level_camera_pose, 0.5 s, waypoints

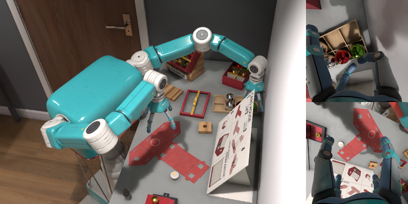R -73 1074 986, 0 100 0, 63 0 78, 126, tips 0 -73 123, 72 0 123, 0 72 123, -72 0 123. L 380 1259 1254, 0 100 0, 97 0 23, 9, tips 0 11 111, 96 0 108, 0 -11 111, -93 0 112. Base. Camera 1341, -7 70 71, 100 9 0
R482769496500600500563500578126t500500500i500500500m500500500r500500500 L595815563500600500597500523009t500500500i500500500m500500500r500500500 B500500500

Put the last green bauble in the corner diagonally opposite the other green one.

L595822563500600500597500524013t500502500m500498500r488500487
